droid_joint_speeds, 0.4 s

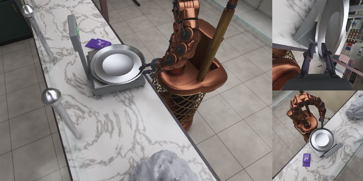R joints -60 -2 5 33 -54 28 46, 359 83 1081, 49 -59 -65, 40 -51 76, 24. Torso joints 558. Camera 732 736 1891, -26 -53 -80, -89 45 0

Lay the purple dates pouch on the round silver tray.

[-0.20, -0.05, 0.02, -0.09, 0.11, 0.14, 0.03, 0.75, 0.003]
